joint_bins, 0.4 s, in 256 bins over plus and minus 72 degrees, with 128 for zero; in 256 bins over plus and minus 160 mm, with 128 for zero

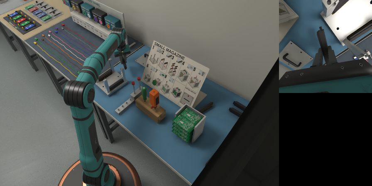R joints -24 10 91 0 79 -31, 703 279 110, 0 0 -100, -81 58 0, 17. Base. Camera -100 -608 1142, 47 45 -76, 62 -78 -8

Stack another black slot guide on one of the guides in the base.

120 122 126 128 136 191 3 128 128 128
